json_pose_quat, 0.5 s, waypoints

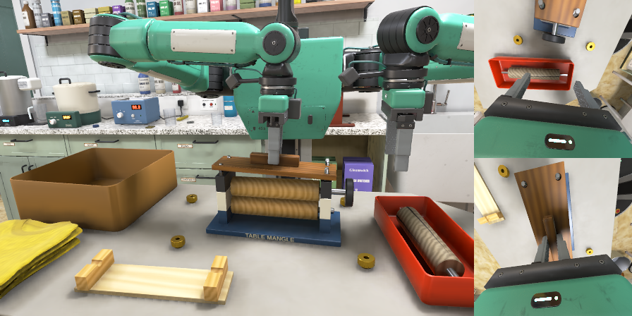R 525 -10 151, 3 -5 -100, -99 11 -3, 17. L 538 209 157, 0 0 -100, -99 10 0, 91. Base. Camera 1138 32 334, -94 -18 -29, -17 98 -5
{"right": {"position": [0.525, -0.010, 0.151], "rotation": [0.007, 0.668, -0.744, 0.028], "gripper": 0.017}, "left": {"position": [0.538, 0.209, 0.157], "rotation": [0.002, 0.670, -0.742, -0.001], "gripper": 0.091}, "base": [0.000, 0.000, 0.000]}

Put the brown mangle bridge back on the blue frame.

{"right": {"position": [0.526, -0.011, 0.143], "rotation": [0.007, 0.665, -0.747, 0.000], "gripper": 0.007}, "left": {"position": [0.537, 0.209, 0.157]}}
